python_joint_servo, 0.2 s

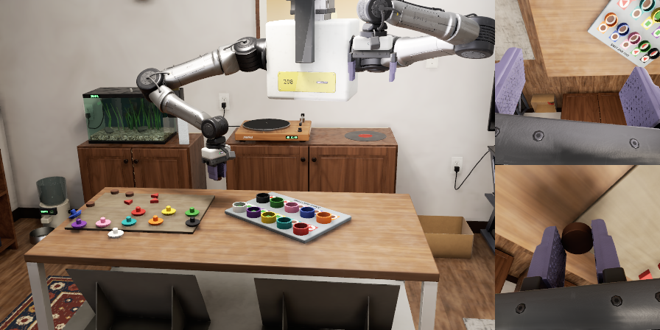R joints 57 67 -103 136 -132 71 12, 270 -277 116, 0 0 -100, 91 -41 0, 28. L joints 107 57 -84 113 107 -105 59, 448 280 502, 0 0 -100, 0 -100 0, 94. Torso joints 717. Base. Camera 1875 496 705, -88 -36 -30, -37 93 -3
right.servo_j([0.995, 1.166, -1.800, 2.367, -2.305, 1.245, 0.203])
right.gripper.move(0.028)
left.servo_j([1.866, 0.995, -1.470, 1.971, 1.861, -1.824, 1.024])
left.gripper.move(0.094)
torso.move(0.717)
base.move(0.000, 0.000, 0.000)

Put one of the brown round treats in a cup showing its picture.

right.servo_j([1.009, 0.987, -1.801, 2.363, -2.304, 1.337, 0.350])
right.gripper.move(0.025)
left.servo_j([1.867, 0.995, -1.469, 1.970, 1.863, -1.825, 1.024])
torso.move(0.716)
